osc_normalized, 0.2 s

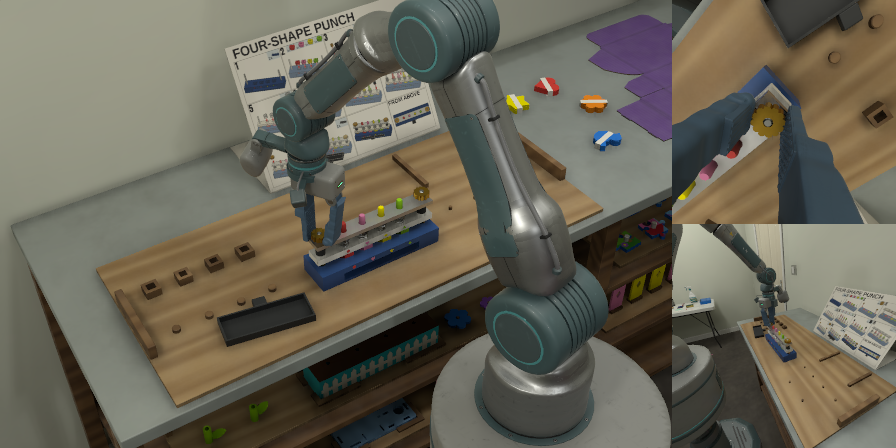R 517 27 112, 0 0 -100, 93 37 0, 28. Base. Camera -482 761 1174, 60 -47 -65, -64 -77 -4

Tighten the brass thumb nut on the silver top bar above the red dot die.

[0.007, -0.041, 0.000, 0.003, 0.004, -0.703, 1.00, 0.000, 0.000, 0.000]
